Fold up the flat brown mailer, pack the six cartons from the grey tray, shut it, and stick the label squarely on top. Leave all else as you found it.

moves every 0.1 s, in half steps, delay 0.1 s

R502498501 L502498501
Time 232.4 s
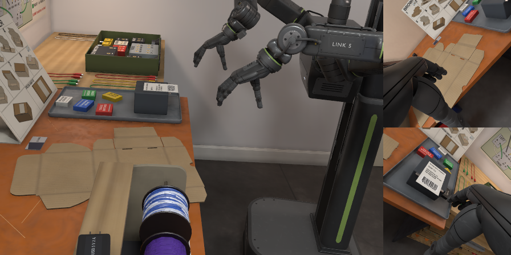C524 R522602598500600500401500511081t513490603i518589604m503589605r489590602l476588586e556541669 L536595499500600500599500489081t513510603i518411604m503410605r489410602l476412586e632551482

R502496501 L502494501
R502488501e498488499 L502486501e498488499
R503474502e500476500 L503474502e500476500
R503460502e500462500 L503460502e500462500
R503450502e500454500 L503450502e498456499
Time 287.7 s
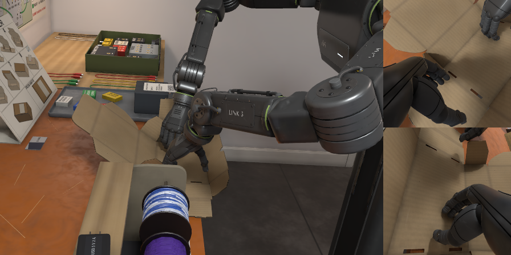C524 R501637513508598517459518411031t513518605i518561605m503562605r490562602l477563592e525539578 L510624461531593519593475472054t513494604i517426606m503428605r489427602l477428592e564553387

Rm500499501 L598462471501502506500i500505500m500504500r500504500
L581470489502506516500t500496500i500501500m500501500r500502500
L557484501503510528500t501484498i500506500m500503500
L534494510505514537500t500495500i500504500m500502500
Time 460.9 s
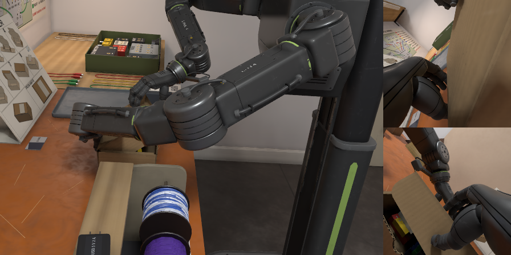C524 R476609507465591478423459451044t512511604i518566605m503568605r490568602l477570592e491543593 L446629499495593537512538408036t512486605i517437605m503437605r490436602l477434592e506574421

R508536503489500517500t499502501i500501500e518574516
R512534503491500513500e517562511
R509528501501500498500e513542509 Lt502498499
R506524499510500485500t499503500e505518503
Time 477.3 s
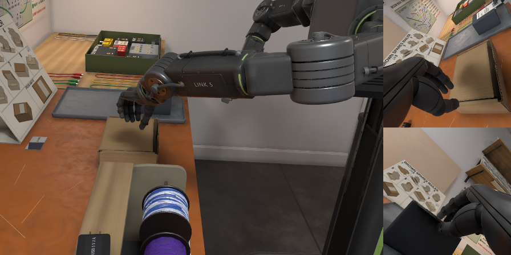C524 R495621588415552495448415497004t512531606i521547606m505547606r492534555l482533549e572562633 L476601471488598518554521419017t512476605i518446605m503446605r490445602l477443592e549543401

Rt501509496i498491498m500494497r500500498l501500499
Rt501508496m500493497l501500498
Rr500500497
Rl501500498
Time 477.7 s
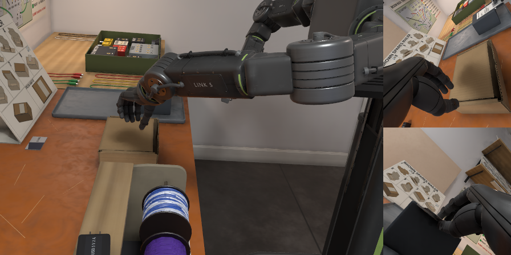C524 R495621588415552495448415497000t513534604i520545606m506546605r492534554l482533548e572562633 L476601471488598518554521419017t512476605i518446605m503446605r490445602l477443592e549543401

R500502500r500500498l501500498
R498490499r500500498
R496474499r500500498l500500498
R493460500
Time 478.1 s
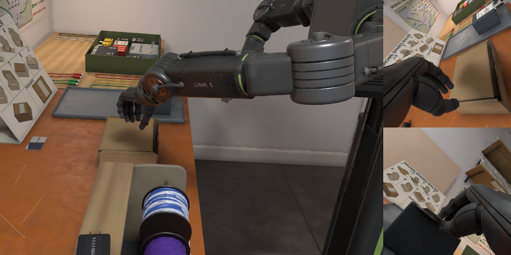C524 R495619588415552495448415497000t513534604i520544606m506544604r492533551l483533546e573561633 L476601471488598518554521419017t512476605i518446605m503446605r490445602l477443592e549543401

R493450500m499498499r500500498l500500498
R493440500
R491434499
R489428498m500497499r500501499l500501499
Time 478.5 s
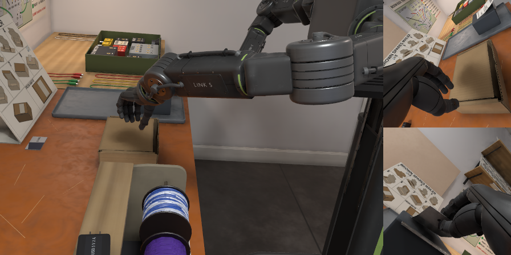C524 R493610588415553495447415497000t512534604i520543606m505544604r492533549l482533544e576556636 L476601471488598518554521419017t512476605i518446605m503446605r490445602l477443592e549543401

R486424496
R487430487
R485442471
R483460449i499496498r499501499l500501500
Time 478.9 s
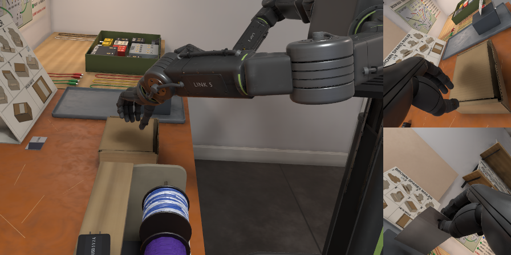C524 R491599587415553495447415497000t512534604i520543605m505544605r492534548l482534543e579552637 L476601471488598518554521419017t512476605i518446605m503446605r490445602l477443592e549543401

R479478429
R478492414
R478500402500498500500e422538466
R478504398
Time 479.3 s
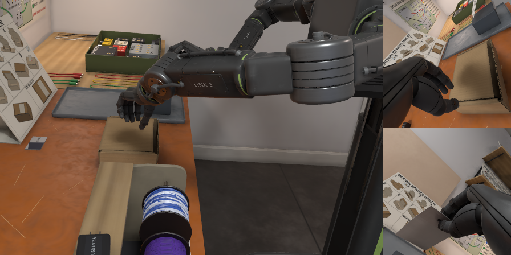C524 R486595572415553495447415497000t512534604i520543605m505544605r491535548l482535543e569557633 L476601471488598518554521419017t512476605i518446605m503446605r490445602l477443592e549543401

R478504395
R478506395e428560441
R478506395e443574437
R480506396e458584432
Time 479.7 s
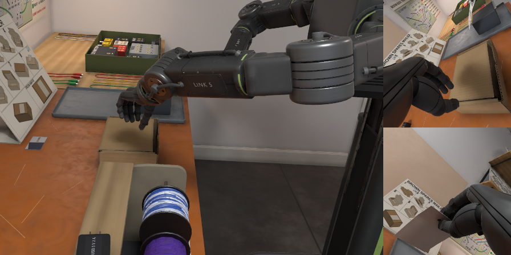C524 R482596555415553494447415496000t512534604i520543605m505544605r491535548l482535543e559564626 L476601471488598518554521419017t512476605i518446605m503446605r490445602l477443592e549542401

R478504398e468592424
R478504398e477594418
R478506398e484594411
R478506398i499497499m499496498r500501499e492592402
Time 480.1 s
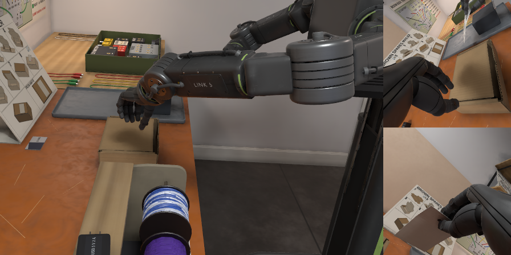C524 R478597537415553494447415496000t512534604i520543605m505544605r491535548l482535543e552579613 L476601471488598518554521419017t512476605i518446605m503446605r490445602l477443592e549542401

R478506398e497586395 L498500503
R477506399e490566395 L479512515
R477506399 L456526526
R477506399 L439538534
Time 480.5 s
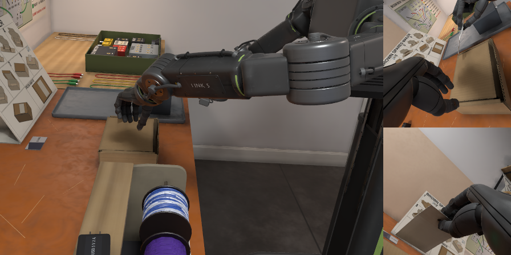C524 R473599518415553494447415497000t512534604i520543605m504544605r491536547l482535543e550594596 L473602472488598518554521419017t512476605i518446605m503446605r490445602l477443592e548543402

R477504404 L438538536499498502500
R487502432 L456526526
L481510514499498502500
hold
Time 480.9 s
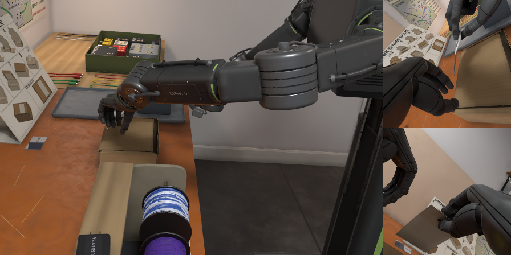C524 R470600503415553494447415497000t512534604i520543605m504544605r491536547l482535543e546598579 L463608477489598518555521419017t512476605i518446605m503446605r490445602l477443592e541549412

hold
hold
hold
L502500501
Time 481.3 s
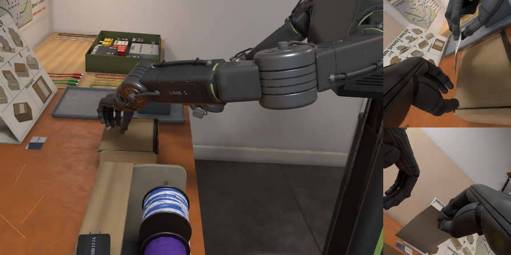C524 R470600503415553494447415496000t512534604i520543605m504544605r491536547l482535543e546598578 L463608478488598517555521419017t512476605i518446605m503446605r490445602l477443592e540549412

R501498503 L502500501
R501498503
hold
R501500503
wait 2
L502498501
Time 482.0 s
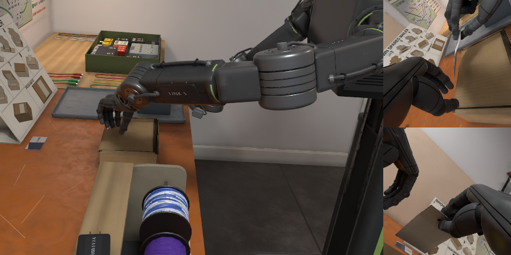C524 R469600503415553494447415496000t512534604i520543605m504544605r491536547l482535543e546598578 L463608477488598517555521419017t512476605i518446605m503446605r490445602l477443592e540550412

R503506499500502500500 Lt501498500i500499500r500502500l500502500
R503518495500508500500e514516475 Lt501491498i500503499m500502499
R504528493500510500500e519524467 Lt500498500i500501500m500502500
R503528495500508500500 Lt500495499i500502500m500501500
R503524499 Lt501488496i500505499m500503499
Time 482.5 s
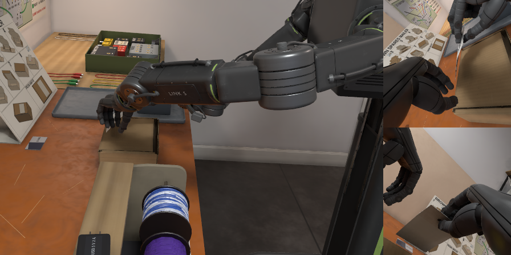C524 R470603502415553498447415498000t512534604i520543605m504544605r491536547l482535543e549601574 L463608477488598517555521419011t513471604i518447605m503447605r490447602l477445592e540550412

R504522501500502500500 Lt500501500i500499500m500500501
R508524503 Lt500506502i500499501m500500501
R512526503501500498500
R515530503501500498500e526518493 L497506522493502496500
